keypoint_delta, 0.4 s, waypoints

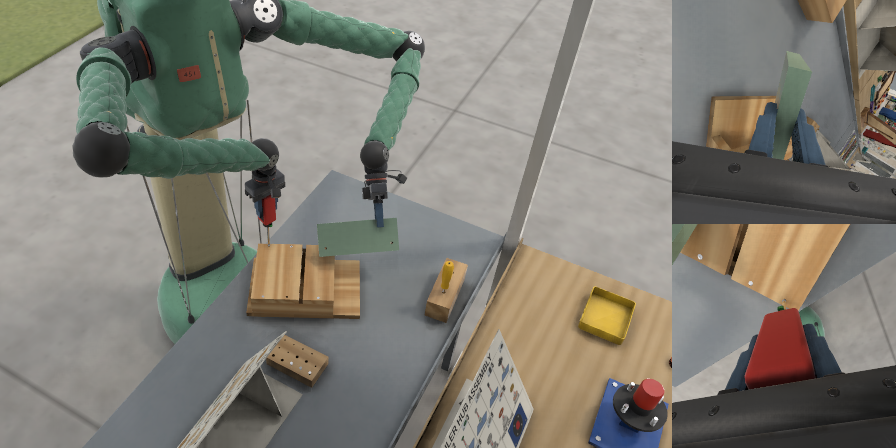R -182 1365 1417, -1 100 0, -77 -1 -64, 42. L 158 1429 1427, 9 72 -69, 5 -70 -72, 18. Base. Camera 1612, 1 71 71, 100 -2 0

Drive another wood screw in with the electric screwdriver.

R499516500493499494508500508 L500500500499511513501486488
